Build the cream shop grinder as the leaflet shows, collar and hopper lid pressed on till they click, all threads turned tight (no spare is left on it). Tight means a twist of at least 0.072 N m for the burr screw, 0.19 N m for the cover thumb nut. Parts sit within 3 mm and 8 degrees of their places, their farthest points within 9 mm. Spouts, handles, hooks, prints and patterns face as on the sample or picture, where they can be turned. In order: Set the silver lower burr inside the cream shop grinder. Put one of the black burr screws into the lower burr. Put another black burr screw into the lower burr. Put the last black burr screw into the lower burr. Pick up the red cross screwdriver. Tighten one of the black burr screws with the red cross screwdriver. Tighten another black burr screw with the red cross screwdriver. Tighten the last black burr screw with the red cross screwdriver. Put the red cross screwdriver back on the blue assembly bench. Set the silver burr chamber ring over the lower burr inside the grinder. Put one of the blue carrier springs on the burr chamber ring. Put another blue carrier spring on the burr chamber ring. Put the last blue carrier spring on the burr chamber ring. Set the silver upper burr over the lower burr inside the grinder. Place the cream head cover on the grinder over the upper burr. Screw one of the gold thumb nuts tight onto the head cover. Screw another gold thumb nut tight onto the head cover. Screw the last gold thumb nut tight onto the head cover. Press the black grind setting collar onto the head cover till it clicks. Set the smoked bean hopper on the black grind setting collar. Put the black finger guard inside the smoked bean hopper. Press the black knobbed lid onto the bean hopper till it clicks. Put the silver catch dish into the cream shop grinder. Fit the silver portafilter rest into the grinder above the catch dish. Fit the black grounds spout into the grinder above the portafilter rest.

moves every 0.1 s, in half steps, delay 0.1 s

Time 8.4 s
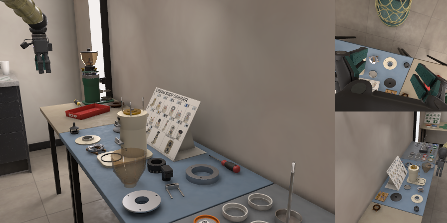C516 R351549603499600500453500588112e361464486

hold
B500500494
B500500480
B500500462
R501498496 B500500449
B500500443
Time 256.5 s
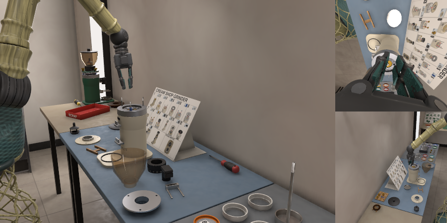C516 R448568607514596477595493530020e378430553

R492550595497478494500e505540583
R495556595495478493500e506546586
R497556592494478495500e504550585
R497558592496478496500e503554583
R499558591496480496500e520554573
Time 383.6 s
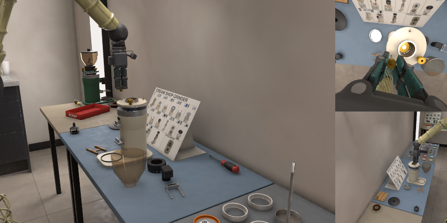C516 R443563590500600501533501406021e372430530

hold
R496500502
R497504500
R500508500
R500516500
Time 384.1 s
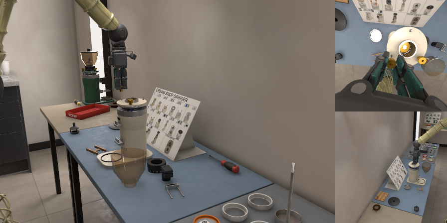C516 R443564590500600501533501406021e372430530

R499522501
R499524501
R497522500
R497518500500498500500
R500514500
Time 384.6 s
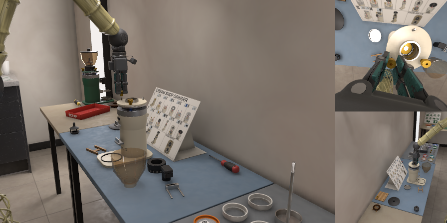C516 R443569590500600500533501406021e375431532

R500512500
R497512500
R499508501
hold
hold
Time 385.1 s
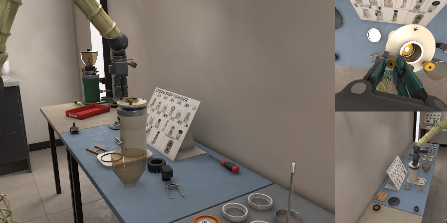C516 R443573590499600500534500406021e377432533

R499500501500528500500e482496532
R497500500500558500500
R497500503497582500500
R497500500499604501500e445498593
R497500500500612500500
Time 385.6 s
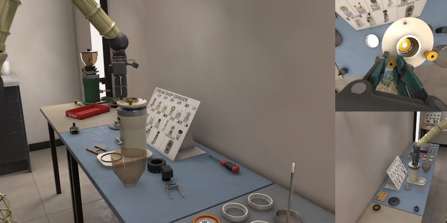C516 R443573590499600500495500400021e372431543

R496500502497614500500
R497500500497614500500e443518610
R497500500497614500500
R497500500497614500500e446532610
R497500500497612500500
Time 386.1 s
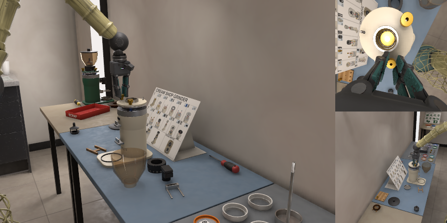C516 R443573590499600501409500458021e357434569

R497500500497614500500e453546606
R497500500497614500500
R497500500499614501500e461558600
R497500500499612501500
R496500502497602500500
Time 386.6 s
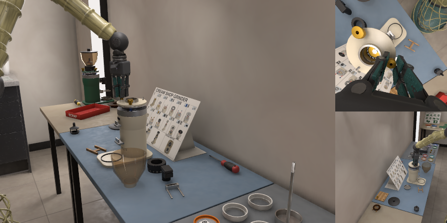C516 R444573590499600501420499560021e345446596

R496500502497594500500e485530540
R497500500500588500500e496510513
R497500500500588500500e496508510
R497500500499588501500e497504503
R496500502500588500500e502494491
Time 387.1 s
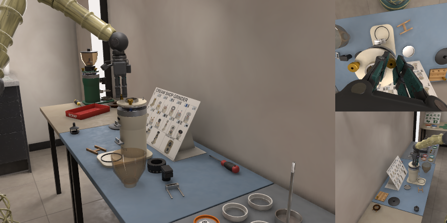C516 R444573590500600500498500600021e341454606

R496500502500588500500e503496494
R499500501501588501500e500504506
R499500501501588501500e500504503
R499500501500588500500e501500499
R499500501500586500500e504494493
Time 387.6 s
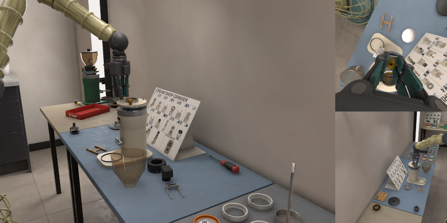C516 R444573590500600500573500568021e341454606

R499500501500586500500e503498497
R499500501500586500500e501498499
R499500501500588500500e501500501
R499500501501586501500e499506507
R499500501500586500500e499502501
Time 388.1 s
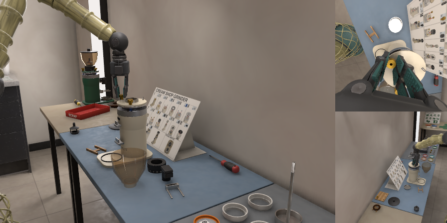C516 R444573590500600500600500491021e342453605

R499500501500586500500e504492490
R499500501501588501500e503496494
R499500501500588500500e499504504
R499500501500588500500e500500500
R497500500500584500500e501500501
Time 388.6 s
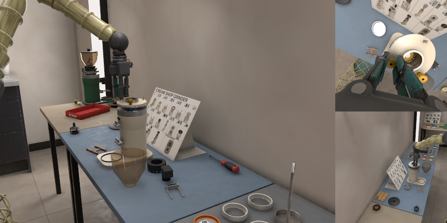C516 R444573590500600500567500426021e341454606

R497500500500572500500e500500500
R497500500500558500500
R497500500500530500500
R499500501500508500500
hold
